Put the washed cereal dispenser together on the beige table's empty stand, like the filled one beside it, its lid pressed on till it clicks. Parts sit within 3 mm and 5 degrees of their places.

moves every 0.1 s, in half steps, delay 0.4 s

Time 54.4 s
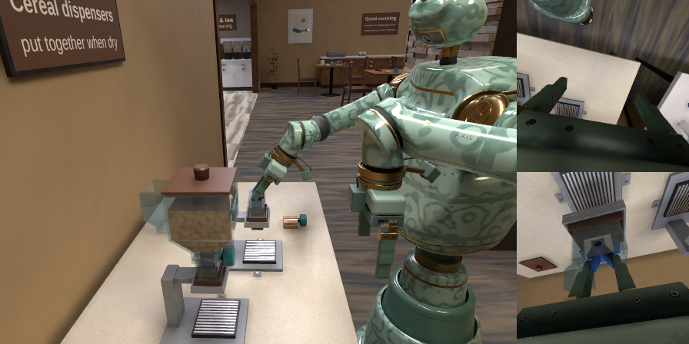C522 R495604476443582505492500400032e551572540 L546586376501600501493501400110e603535330

hold
hold
R500480500e494484503
R502460502
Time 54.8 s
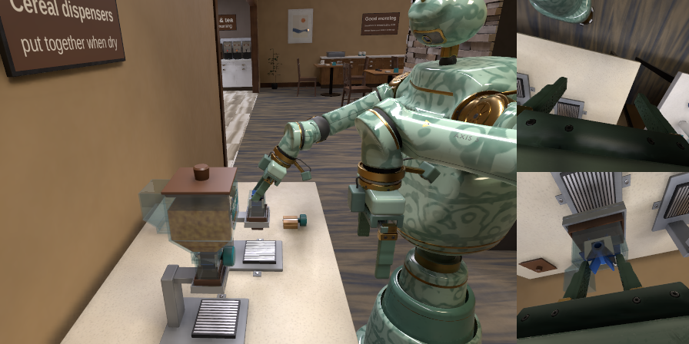C522 R495605476444582505492500400042e551573540 L546586376501600501493501400110e603535330

R509432511500500498500
R523424524500498496500
R543456545499498492500
R564504567499500488526
R571546576501500488500
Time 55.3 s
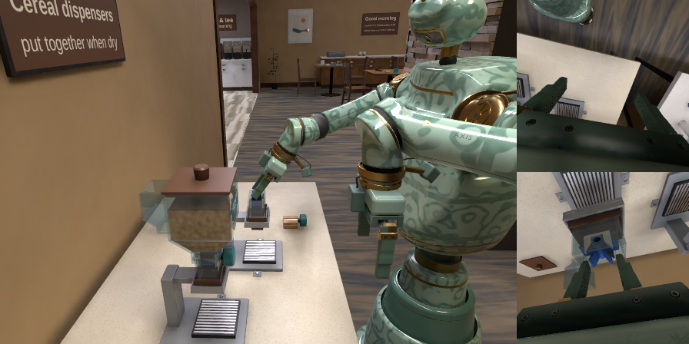C522 R495601476443582505492500400042e550570540 L546586376501600501493501400110e603535330

R571566574501500488500
R566576569499500490500
R564580567499500490500
R564584565501500490500
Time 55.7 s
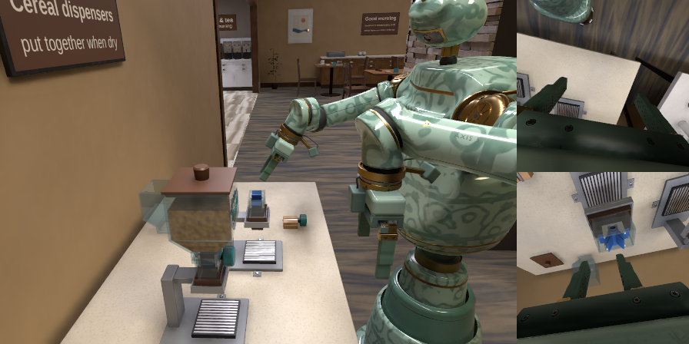C522 R503592485447585503493500400057e551566550 L546586376501600501493501400110e603535330

R562584563501500490500
R559586562499500490500
R557586558499500492500
R555588556499500492500
